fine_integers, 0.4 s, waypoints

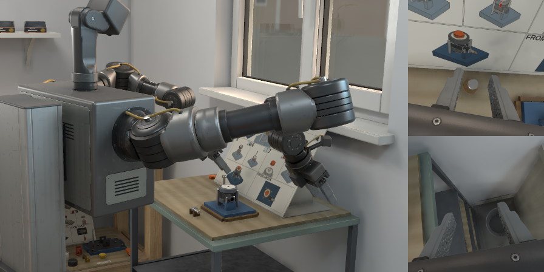R 531 -389 147, 59 -17 -79, -27 -96 0, 60. L 643 88 102, 58 -25 -78, -40 -92 -1, 36. Base. Camera -767 -1285 631, 68 71 -21, 73 -69 2
53099,-38939,14675,28622,-3969,9896,5997,64331,8799,10218,27831,-5799,9917,3634,0,0,0

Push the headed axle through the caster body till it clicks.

53123,-38917,14659,28623,-3969,9892,5997,64379,8854,8562,27823,-5845,9822,2235,0,0,9
